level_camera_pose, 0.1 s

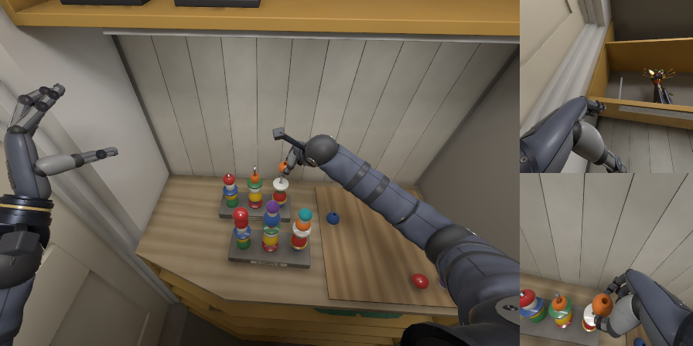R 83 529 516, -36 93 9, 27 1 96, 24, tips 15 20 124, 16 72 125, 7 45 62, -10 42 56, -22 41 51. L -293 233 327, 49 3 87, 48 82 -30, 96, tips 15 12 123, 21 -106 124, 4 -106 125, -13 -107 122, -28 -104 102. Camera 787, 0 73 68, 100 0 0
R521632379464593509527501596024t500500500i500500500m500500500r500500500l500500500 L427558332549503587548582470096t500500500i500500500m500500500r500500500l500500500

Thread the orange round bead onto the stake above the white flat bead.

R519633381464593510527500596008t501517496i502483496m500499500r500499500
